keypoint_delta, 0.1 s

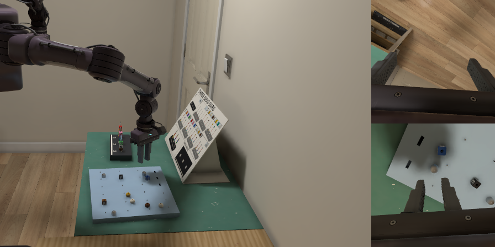R -101 679 1361, 0 100 0, -62 0 -78, 25. L -643 445 1841, 0 100 0, -61 0 79, 110. Base. Camera 764, 3 36 93, 100 -8 0

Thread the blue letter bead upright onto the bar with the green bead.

R514515468504500497497500504 L500500500500499500500499500 B500500500
